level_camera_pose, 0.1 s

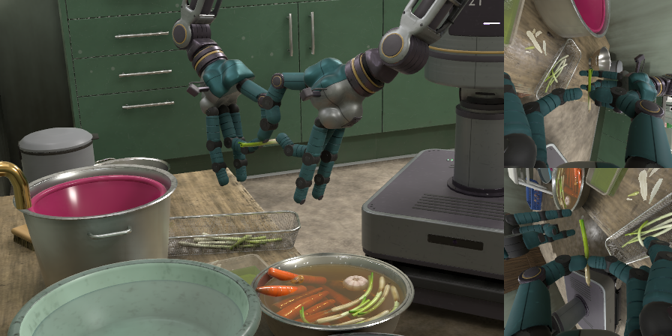R 3 462 1624, 48 70 -54, -58 71 40, 0, tips 0 -17 208, 37 132 228, 0 11 211, -37 141 225. L 31 409 1540, -73 54 42, -34 -82 45, 23, tips 0 27 208, 37 -164 207, 0 -24 210, -37 -164 207. Camera 985, -1 31 95, 100 5 0
R501616656548570446442571540000t500500500i500500500m500500500r500500500 L508602635427554542466418545023t500500500i500500500m500500500r500500500

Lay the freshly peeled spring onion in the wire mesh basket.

R501616656548570447441571539000t500504498m500495497r500506496 L502606639430555545458417537024
